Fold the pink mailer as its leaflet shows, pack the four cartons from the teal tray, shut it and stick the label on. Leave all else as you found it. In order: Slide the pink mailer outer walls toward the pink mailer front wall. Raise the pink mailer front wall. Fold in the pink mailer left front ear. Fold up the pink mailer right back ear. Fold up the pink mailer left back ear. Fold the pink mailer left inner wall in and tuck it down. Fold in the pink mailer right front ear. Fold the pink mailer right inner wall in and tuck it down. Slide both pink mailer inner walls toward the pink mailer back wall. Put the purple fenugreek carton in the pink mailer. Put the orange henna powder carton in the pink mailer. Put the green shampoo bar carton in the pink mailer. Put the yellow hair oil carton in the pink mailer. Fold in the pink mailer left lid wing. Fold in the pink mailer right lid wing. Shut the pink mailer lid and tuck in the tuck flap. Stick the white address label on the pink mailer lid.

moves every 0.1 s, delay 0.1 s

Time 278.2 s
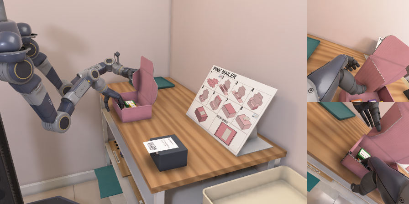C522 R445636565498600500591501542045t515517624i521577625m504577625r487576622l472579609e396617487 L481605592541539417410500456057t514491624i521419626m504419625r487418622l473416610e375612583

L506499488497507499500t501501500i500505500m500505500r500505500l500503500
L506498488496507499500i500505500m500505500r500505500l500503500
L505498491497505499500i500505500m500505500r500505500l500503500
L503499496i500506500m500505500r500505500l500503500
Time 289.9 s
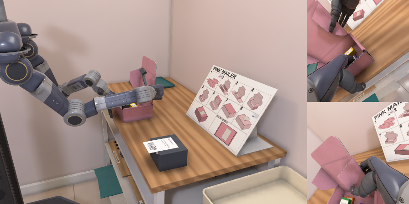C522 R497604553466534587593500537035t515508624i521559626m504558626r488557622l473566610e416608489 L454636544500600499404500472053t515486625i522414626m503422625r488420621l472419609e368619573

Rt501513500i500494498m500498499r500494500l500491500 Li498506500
Rt502531495i499485494m500494496r500496498l500489500 Li498507500m501492502
R499500501t504546487i499478490m501491494r501494497 Li498508500
Rt504542485i498478489m501489493r501492496 Li499509500
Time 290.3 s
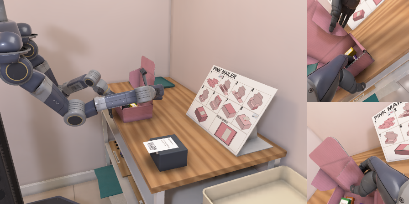C522 R497604553466534587593500537014t516524623i521553624m504553624r487552621l473556610e416608489 L454636544500600499404500472052t515486625i521416626m504422625r488420621l472419609e368619573

R499500500t503530488i499480491m501487495l500497500 Li499510500
Ri500478491r501494497l500495500 Lm501491502
Rt503529487i498476490m501486496r502494497 Li499511499m501490502
R499501500t503533485i497475488m503485495r501494497 Li499511499
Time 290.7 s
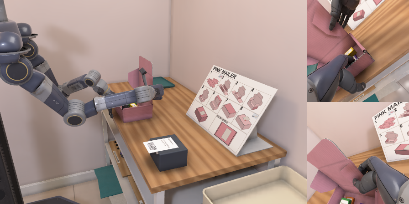C522 R497604553466534588593500536002t516532622i521548624m502549623r488549620l472551610e416608489 L454636544500600499404500472051t515486625i521417626m504422625r488420621l472419609e368619573

Rt503535484m503485494 Li499512499
Rt502528490i498482491m502489495r500497498
R499501500t501511497i499495498m500497498r501500500 Li500511500
R501501499t500500499i500502500m499502499r500502500l500501500 Li500511500m500490503
